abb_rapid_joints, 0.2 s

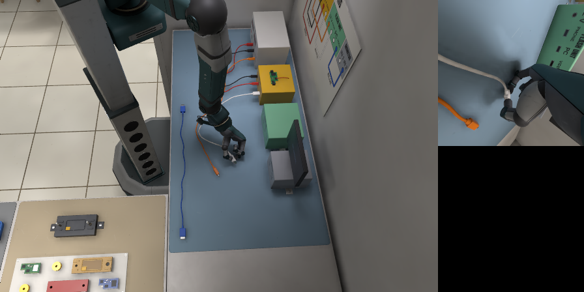R joints 75 77 108 -50 -90, 155 -491 19, -44 -70 -57, 88 -21 -42, 4, tips 17 31 108, 24 56 109, 6 45 63. Torso joints 848. Base. Camera -171 -873 1076, 26 39 -88, 85 -53 1
MoveAbsJ [75.1,76.7,108.4,-50.0,-89.9], vmax, fine, tool0;
g_MoveTo 4.3;
Set_thumb [17.3,31.0,107.6];
Set_index [23.8,56.0,109.2];
Set_middle [6.4,44.6,63.1];
Set_torso [847.6];
Set_base [0.0,0.0,0.0];

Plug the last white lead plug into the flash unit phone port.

MoveAbsJ [70.7,76.5,115.1,-52.5,-96.7], vmax, fine, tool0;
g_MoveTo 0.0;
Set_thumb [17.8,36.5,102.7];
Set_index [21.1,45.7,101.4];
Set_middle [6.5,44.7,63.1];
